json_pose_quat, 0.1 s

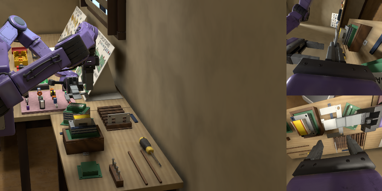R 431 148 979, 0 -1 -100, 1 100 -1, 76. L 385 175 927, -1 -100 0, 0 0 -100, 5. Base. Camera 120 -1618 1591, 28 90 -35, 96 -29 2
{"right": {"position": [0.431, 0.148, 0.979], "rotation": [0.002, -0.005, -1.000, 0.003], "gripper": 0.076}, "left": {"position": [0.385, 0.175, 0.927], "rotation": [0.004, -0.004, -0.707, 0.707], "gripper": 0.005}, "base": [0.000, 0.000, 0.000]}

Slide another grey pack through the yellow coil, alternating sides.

{"right": {"position": [0.433, 0.150, 0.965], "rotation": [-0.001, -0.005, -1.000, 0.000]}, "left": {"position": [0.385, 0.174, 0.928], "gripper": 0.000}}
